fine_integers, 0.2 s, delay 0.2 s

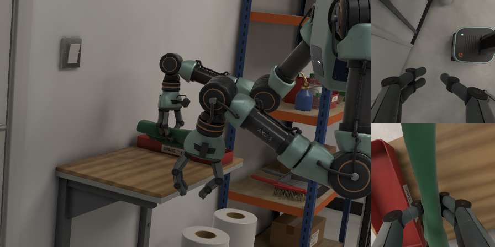R 507 -399 943, -8 5 -100, 62 78 -1, 0, tips 0 -12 143, 12 1 145, -12 1 145. L 383 209 958, 14 -21 -97, -99 0 -14, 26, tips 0 22 145, 12 -21 147, -12 -21 146. Base. Camera 319 1548 1355, 7 -98 -18, -99 -9 11
50719,-39903,94269,-10006,-28789,-304,0,0,-1231,14253,1151,112,14473,-1152,138,14488,38253,20934,95754,21547,-21769,3876,2599,0,2225,14540,1151,-2066,14654,-1152,-2103,14647,0,0,0

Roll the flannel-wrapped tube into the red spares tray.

50697,-41198,94358,-8579,-29195,-327,0,0,-241,13850,1152,-788,14045,-1151,-802,14043,38239,20932,95761,21546,-21766,3868,2589,0,2171,14537,1152,-2076,14649,-1151,-2113,14642,22,-9,3
